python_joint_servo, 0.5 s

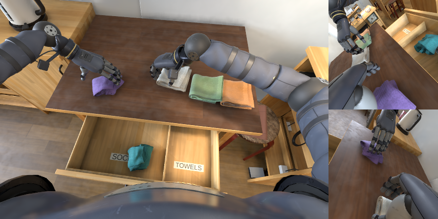R joints 59 28 -72 99 60 -59 8, 519 6 886, -1 1 -100, 53 85 0, 50, tips 15 14 125, 21 79 125, 4 79 125, -13 80 122, -28 82 109. L joints 62 52 -71 79 111 -75 -80, 523 259 872, 0 -1 -100, 14 99 -1, 96, tips 15 26 115, 21 -120 116, 4 -120 117, -13 -120 113, -28 -114 95. Torso joints 704. Base. Head 0 62. Camera 115 0 1396, 47 0 -88, 0 -100 0
right.servo_j([1.038, 0.496, -1.258, 1.727, 1.048, -1.030, 0.140])
right.gripper.move(0.050)
right.move_thumb(0.015, 0.014, 0.125)
right.move_index(0.021, 0.079, 0.125)
right.move_middle(0.004, 0.079, 0.125)
right.move_ring(-0.013, 0.080, 0.122)
right.move_little(-0.028, 0.082, 0.109)
left.servo_j([1.081, 0.907, -1.236, 1.377, 1.939, -1.303, -1.400])
left.gripper.move(0.096)
left.move_thumb(0.015, 0.026, 0.115)
left.move_index(0.021, -0.120, 0.116)
left.move_middle(0.004, -0.120, 0.117)
left.move_ring(-0.013, -0.120, 0.113)
left.move_little(-0.028, -0.114, 0.095)
torso.move(0.704)
base.move(0.000, 0.000, 0.000)
head.move(0.000, 1.082)

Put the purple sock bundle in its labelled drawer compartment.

right.gripper.move(0.051)
right.move_thumb(0.015, 0.013, 0.125)
right.move_index(0.021, 0.080, 0.125)
left.servo_j([1.081, 0.881, -1.232, 1.328, 1.932, -1.301, -1.421])
left.move_index(0.021, -0.120, 0.115)
left.move_middle(0.004, -0.120, 0.116)
left.move_little(-0.029, -0.117, 0.092)
